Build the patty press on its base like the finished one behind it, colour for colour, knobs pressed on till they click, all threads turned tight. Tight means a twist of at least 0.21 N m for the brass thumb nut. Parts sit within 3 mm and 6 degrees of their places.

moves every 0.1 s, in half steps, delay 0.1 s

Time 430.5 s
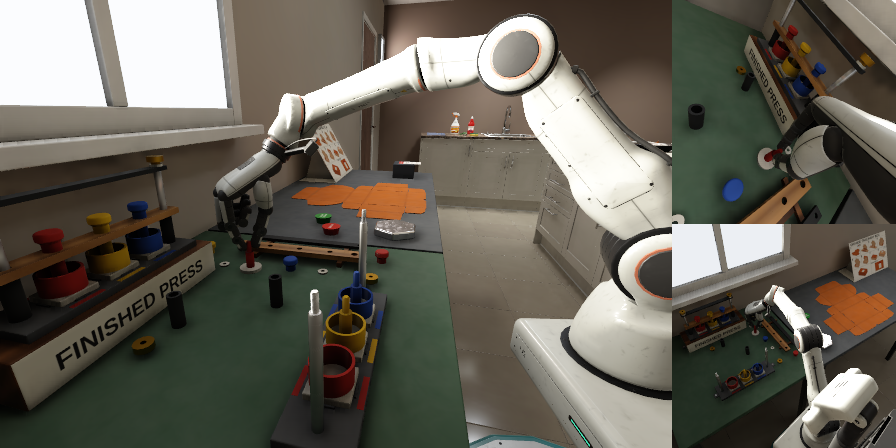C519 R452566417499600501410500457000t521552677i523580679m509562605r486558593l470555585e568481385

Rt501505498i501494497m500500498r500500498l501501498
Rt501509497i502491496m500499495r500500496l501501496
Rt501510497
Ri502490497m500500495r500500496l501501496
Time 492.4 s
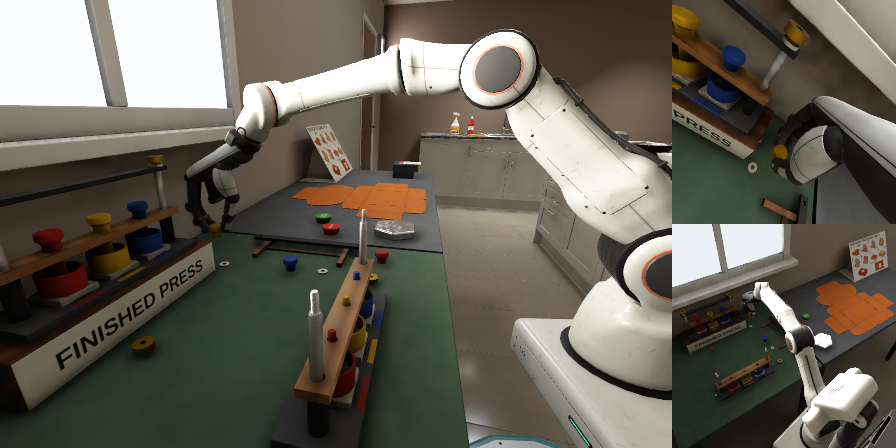C519 R431560427498600501403498525020t521544676i534586678m508585677r485560580l469559572e562483380

R571446421
R575460417
R579474413
R581488415
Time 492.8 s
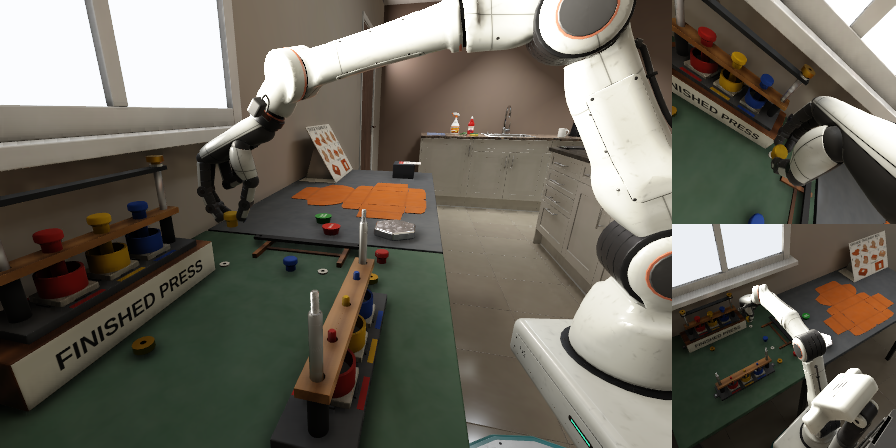C519 R449546408498600501403497525020t521544676i534586678m508585677r485560580l469559572e580469370

R585498411
R583500411
R585500409
R583498411
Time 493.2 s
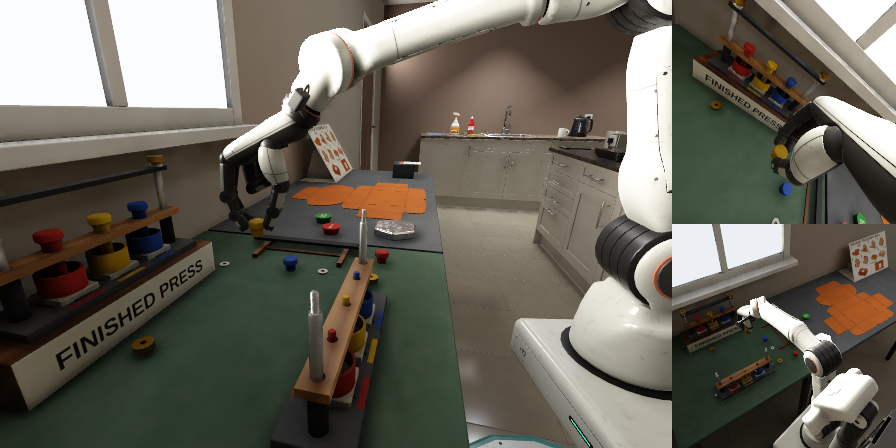C519 R466545388498600501403497525020t521544676i534586678m508585677r485560580l469559572e600462361

R585500409
R585500409
R583500413
R583500411
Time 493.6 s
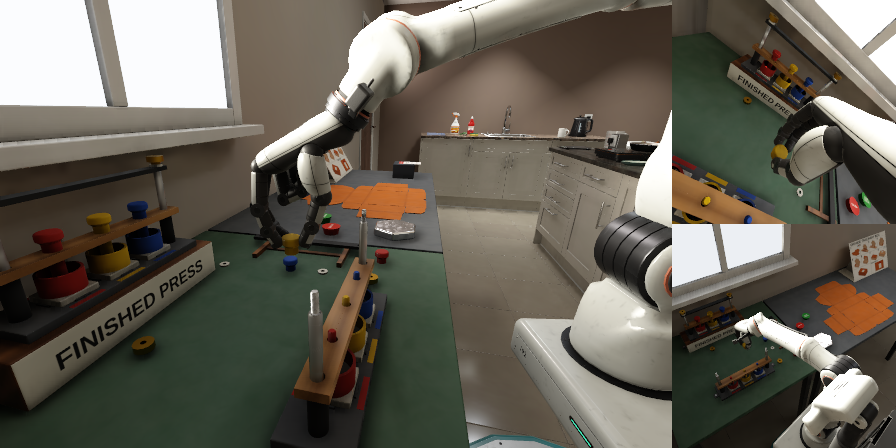C519 R484545369497600501403497525020t521544676i534586678m508585677r485560580l469559572e620460357

R573502421
R562504432t502529490m500487495r500502499
R541506453
R524510472
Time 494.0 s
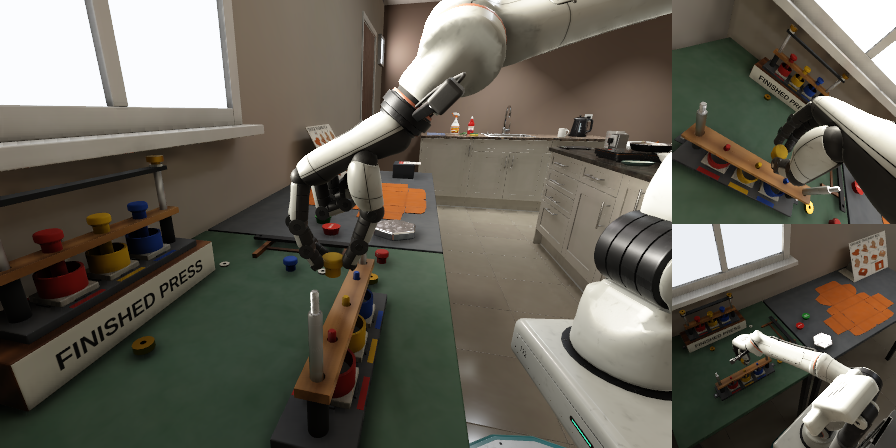C519 R500545351497600501403497525020t521544676i534586678m508585677r485560580l469559572e636462359

R509512489
R502510498
R500508500
hold
